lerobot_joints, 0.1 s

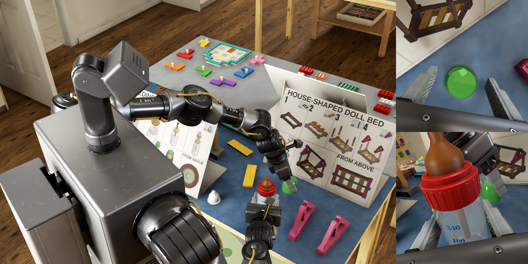R joints 12 8 -40 84 -5 -9 -167, 566 21 72, 74 65 -19, 66 -75 0, 59. L joints 73 1 -110 39 -39 1 -79, 709 49 41, 35 -22 -91, -54 -84 0, 76. Torso joints 794. Base. Camera -191 -753 1197, 43 66 -61, 81 -58 -6
{"right_j1.pos": 11.9, "right_j2.pos": 7.6, "right_j3.pos": -40.1, "right_j4.pos": 83.6, "right_j5.pos": -5.1, "right_j6.pos": -8.6, "right_j7.pos": -167.3, "right_grip.pos": 54, "left_j1.pos": 72.9, "left_j2.pos": 1.3, "left_j3.pos": -110.2, "left_j4.pos": 39.2, "left_j5.pos": -39.2, "left_j6.pos": 0.8, "left_j7.pos": -79.4, "left_grip.pos": 69, "t1.pos": 793.7, "forward.pos": 0.0, "left.pos": 0.0, "turn_left.pos": 0.0}

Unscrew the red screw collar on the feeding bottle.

{"right_j1.pos": 12.0, "right_j2.pos": 7.6, "right_j3.pos": -40.1, "right_j4.pos": 83.5, "right_j5.pos": -5.1, "right_j6.pos": -8.6, "right_j7.pos": -167.3, "right_grip.pos": 41, "left_j1.pos": 79.0, "left_j2.pos": 4.2, "left_j3.pos": -108.8, "left_j4.pos": 47.6, "left_j5.pos": -46.2, "left_j6.pos": 0.9, "left_j7.pos": -78.2, "left_grip.pos": 69, "t1.pos": 793.7, "forward.pos": 0.0, "left.pos": 0.0, "turn_left.pos": 0.0}
